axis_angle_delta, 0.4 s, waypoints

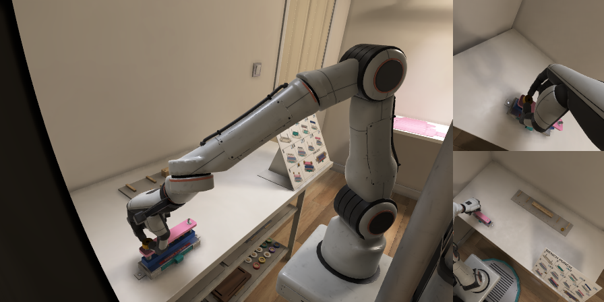R 458 392 884, 0 0 -100, 100 1 0, 10, tips 25 44 154, 25 87 156, 9 64 89, -15 61 80, -31 60 72. Base. Camera -19 693 1406, 57 -71 -41, -76 -65 7

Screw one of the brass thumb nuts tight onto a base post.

position: 0.0 0.0 -0.3; rotation: 0.74 -0.44 0.51 0.1; gripper: 0.0; thumb: 0.0 1.1 -0.4; index: 0.2 -1.0 -0.5; middle: 0.0 0.0 0.0; ring: 0.0 0.1 0.0; little: 0.1 -0.1 0.1
base: 0.0 0.0 0.0
